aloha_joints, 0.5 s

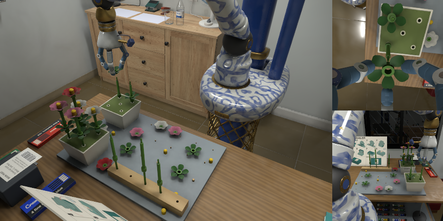R joints 11 35 -55 92 30 69 -49, 374 -362 1004, -1 0 -100, 92 -39 0, 43, tips 0 -28 147, 25 15 147, -27 15 146. Torso joints 522. Base. Camera 968 263 1426, -67 -44 -60, -54 84 -1
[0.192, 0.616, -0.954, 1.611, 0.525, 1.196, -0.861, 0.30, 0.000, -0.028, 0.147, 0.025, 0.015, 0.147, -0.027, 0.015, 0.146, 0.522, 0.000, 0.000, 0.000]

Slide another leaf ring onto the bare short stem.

[0.203, 0.642, -0.924, 1.656, 0.551, 1.128, -0.880, 0.20, 0.000, -0.025, 0.146, 0.022, 0.012, 0.146, -0.024, 0.013, 0.146, 0.522, 0.000, 0.000, 0.000]
